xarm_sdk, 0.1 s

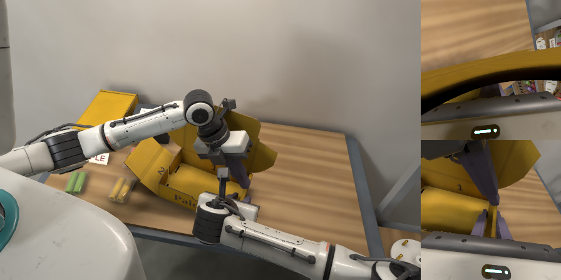R 480 -193 848, 73 -7 -68, 0 -99 11, 24. L 503 -190 891, 10 -47 -88, -6 -88 47, 0. Base. Camera 22 -256 1517, 67 23 -71, 36 -93 4
right.set_servo_cartesian([479.9, -192.7, 847.9, 170.9, -46.9, 6.5])
right.set_gripper_position(162)
left.set_servo_cartesian([503.4, -189.5, 891.2, 152.1, -6.5, -0.3])
left.set_gripper_position(0)
base.move(0.0, 0.0, 0.0)

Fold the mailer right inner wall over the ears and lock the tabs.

right.set_servo_cartesian([481.3, -193.4, 846.1, 171.0, -46.6, 6.5])
right.set_gripper_position(161)
left.set_servo_cartesian([503.8, -186.4, 874.6, 153.9, -6.0, -0.2])
base.move(0.2, 0.0, 0.0)
